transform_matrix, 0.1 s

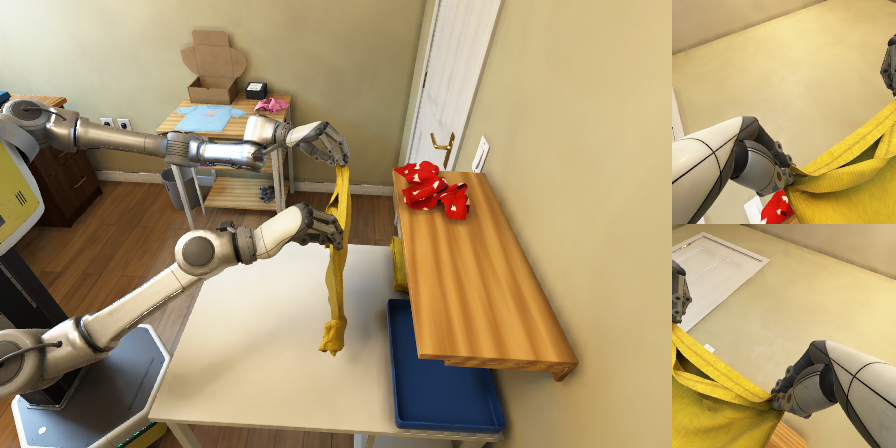R 935 -138 1236, 79 26 -56, 53 18 83, 0, tips 17 43 136, 26 54 136, 9 56 136, -11 51 131. L 941 135 1237, 79 -26 -56, -53 18 -83, 0, tips 18 -45 134, 26 -55 136, 5 -54 135, -11 -52 132. Base. Camera 946 -632 1697, -1 76 -65, 100 4 4
right matrix: -0.314 0.530 0.787 0.935 0.949 0.180 0.258 -0.138 -0.005 0.828 -0.560 1.236; gripper: 0.000; thumb: 0.017 0.043 0.136; index: 0.026 0.054 0.136; middle: 0.009 0.056 0.136; ring: -0.011 0.051 0.131
left matrix: -0.312 -0.530 0.789 0.941 -0.950 0.175 -0.258 0.135 -0.001 -0.830 -0.558 1.237; gripper: 0.000; thumb: 0.018 -0.045 0.134; index: 0.026 -0.055 0.136; middle: 0.005 -0.054 0.135; ring: -0.011 -0.052 0.132
base: 0.000 0.000 0.000

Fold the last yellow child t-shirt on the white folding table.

right matrix: -0.314 0.530 0.788 0.935 0.949 0.180 0.258 -0.138 -0.005 0.829 -0.560 1.236; thumb: 0.023 0.088 0.111; index: 0.018 0.030 0.124; middle: 0.005 0.041 0.129
left matrix: -0.311 -0.530 0.789 0.941 -0.950 0.175 -0.258 0.134 -0.002 -0.830 -0.558 1.236; thumb: 0.022 -0.084 0.112; index: 0.019 -0.030 0.123; middle: 0.006 -0.041 0.129
